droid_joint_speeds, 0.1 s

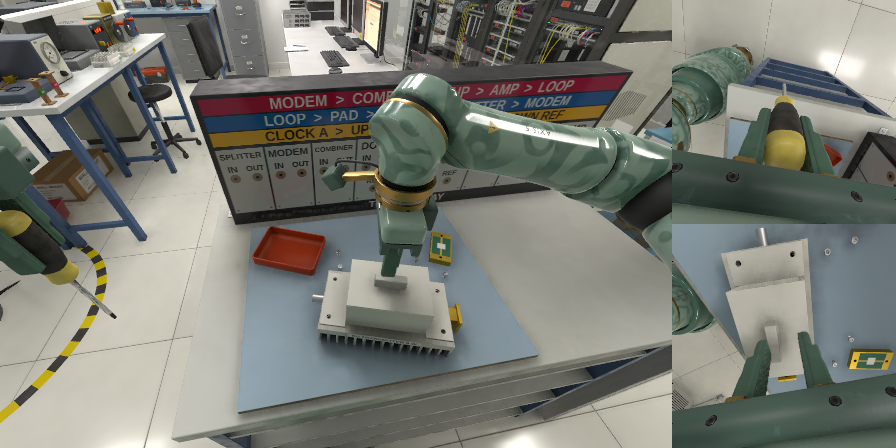R joints 93 35 -76 118 -134 127 138, 410 -120 165, 0 0 -100, 98 -18 0, 30. L joints 159 57 -135 119 152 -102 173, 394 291 264, -1 0 -100, 100 4 -1, 29. Torso joints 303. Base. Head -7 44. Camera 161 -10 492, 71 -9 -70, -12 -99 0

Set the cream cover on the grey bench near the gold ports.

[-0.03, 0.04, 0.02, 0.14, -0.06, 0.04, 0.20, 0.72, 0.00, 0.01, 0.00, -0.01, 0.00, 0.00, -0.01, 1.00, 0.000, 0.000, 0.000, 0.00, 0.00, 0.00]
